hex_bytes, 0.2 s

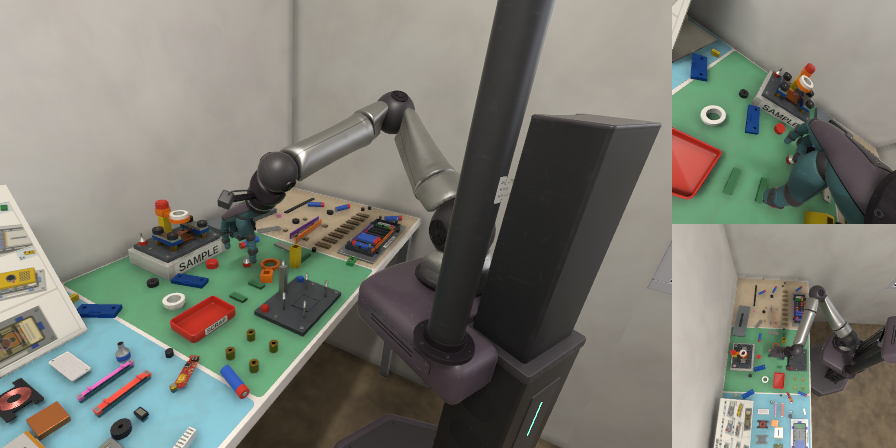R -198 389 696, 0 100 0, -79 0 61, 51, tips 15 2 125, 15 92 125, 6 44 74, -10 40 66, -21 39 60. Base. Camera 487, 3 41 91, 100 -6 0

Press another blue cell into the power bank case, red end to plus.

9F26AD808800800843773800800800800800800800800800800800800800800800800800800
